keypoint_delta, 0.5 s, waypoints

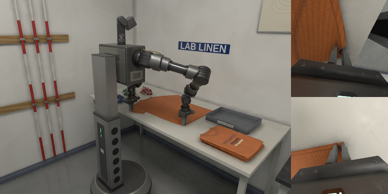R 316 722 1457, 1 100 1, -73 1 -68, 14. L -127 722 1745, 0 100 0, -73 0 -68, 14. Base. Camera 736, 0 32 95, 100 -1 0

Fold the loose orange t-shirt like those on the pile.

R508502506493500495503500504 L506502506504500505494500495 B500500500
